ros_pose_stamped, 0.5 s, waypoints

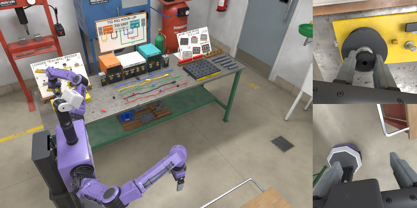R 516 -402 1123, 0 0 -100, 0 -100 0, 94. L -50 753 981, 0 0 -100, 99 -12 0, 34. Base. Camera 200 -975 2197, 26 71 -65, 94 -34 0
right_pose: {position: {x: 0.5163, y: -0.4015, z: 1.1229}, orientation: {x: 1.000, y: 0.000, z: 0.000, w: 0.000}}
right_gripper: {position: 0.0940}
left_pose: {position: {x: -0.0498, y: 0.7529, z: 0.9813}, orientation: {x: -0.748, y: -0.664, z: 0.000, w: 0.001}}
left_gripper: {position: 0.0342}
base: {forward: 0.0000, left: 0.0000, turn_left: 0.000}

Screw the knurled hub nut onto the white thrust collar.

right_pose: {position: {x: 0.5164, y: -0.4021, z: 1.1225}, orientation: {x: 1.000, y: 0.000, z: 0.000, w: 0.000}}
left_pose: {position: {x: -0.0502, y: 0.7521, z: 0.9742}, orientation: {x: -0.748, y: -0.664, z: 0.000, w: 0.001}}
left_gripper: {position: 0.0242}
